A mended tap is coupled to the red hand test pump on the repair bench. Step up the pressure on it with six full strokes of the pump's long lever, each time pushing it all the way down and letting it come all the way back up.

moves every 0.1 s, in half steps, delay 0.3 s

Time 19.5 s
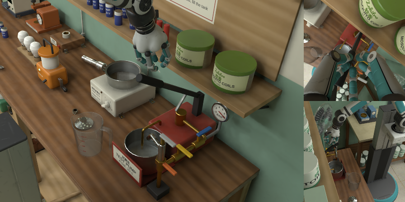C539 R512653496528593524540511409026t500479647i519494646m512516647r485515647l480494647e423552421

R461438466498500503500
R468456473498500503500m503504500l495499500
R480478486
R493494495
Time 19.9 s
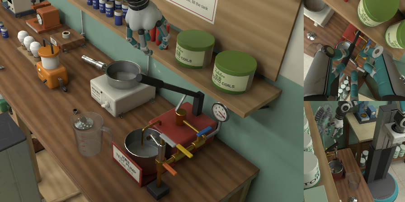C539 R505633491527594523540511409053t500465647i533489646m520528647r480527646l468489646e414546413

hold
hold
hold
R496498499
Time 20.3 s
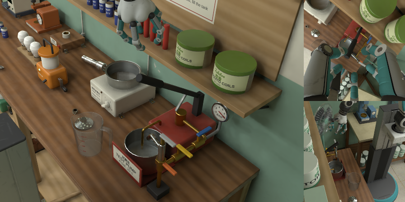C539 R501627487526594522540511409062t500461647i537488646m523532647r477531647l463488646e410543409

hold
hold
hold
hold
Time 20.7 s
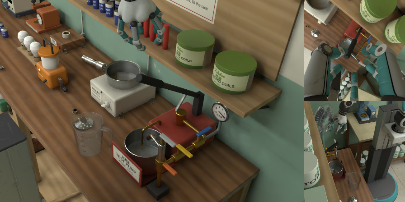C539 R501627487525594522540511409062t500461647i537488646m523532647r477531647l463488646e410543409

hold
hold
hold
hold
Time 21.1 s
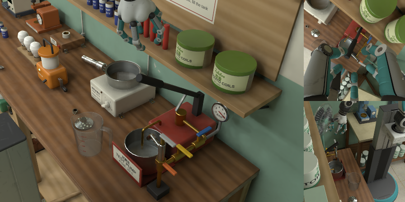C539 R501627487525594522540511409062t500461647i537488646m523532647r477531647l463488646e410543409

hold
hold
hold
hold
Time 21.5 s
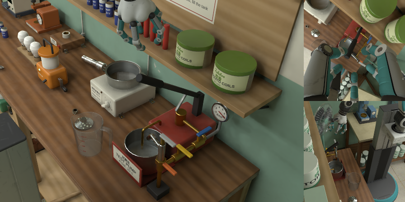C539 R501627487525594522540511409062t500461647i537488646m523532647r477531647l463488646e410543409

done
